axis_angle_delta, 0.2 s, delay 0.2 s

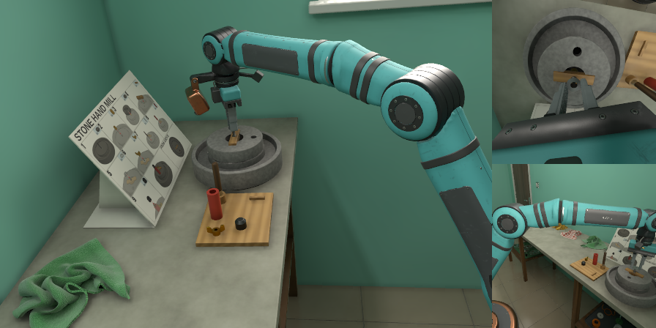R 866 -341 139, 0 0 -100, -58 81 0, 25. Camera 305 755 736, 38 -77 -51, -92 -38 -10

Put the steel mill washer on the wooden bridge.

position: 0.0 0.0 -1.8; gripper: 0.0
